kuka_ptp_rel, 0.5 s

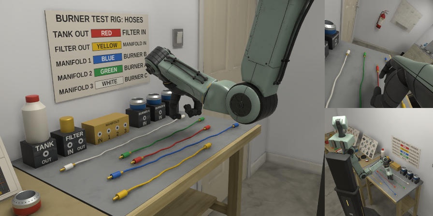R joints 42 7 103 -40 -111 96, 313 -385 64, 6 -11 -99, -87 -50 0, 17, tips 22 31 129, 23 81 131, 8 53 90, -13 48 80. Torso joints 791. Base. Camera 304 675 383, 8 -96 -25, -100 -8 -2

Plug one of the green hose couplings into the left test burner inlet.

PTP_REL {A1 11.14, A2 13.71, A3 -22.27, A4 2.37, A5 -1.15, A6 17.36}
GRIP(16.3)
